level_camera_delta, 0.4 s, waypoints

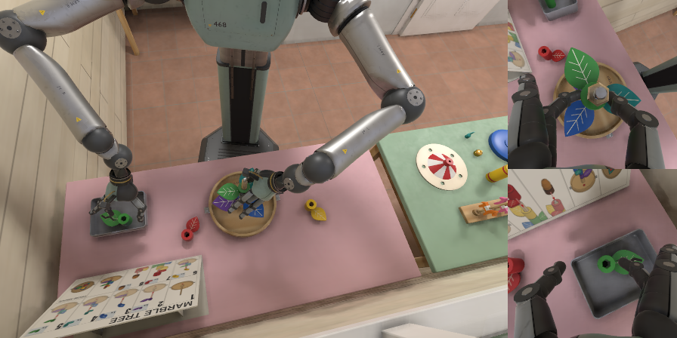R -374 908 220, -12 84 -53, -98 -3 18, 81, tips 0 -51 145, 23 99 133, 0 48 146, -23 100 130. L 25 821 293, -55 82 16, 30 2 95, 32, tips 0 28 144, 23 -88 141, 0 -22 146, -23 -87 141. Base. Camera 1790, 6 91 40, 100 -7 0

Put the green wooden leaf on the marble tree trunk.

R596495477499487499503t500499500i500503497m500501500r500502499 L500507499500500500485t500472488i500498499m500542477r500497499 B500500500
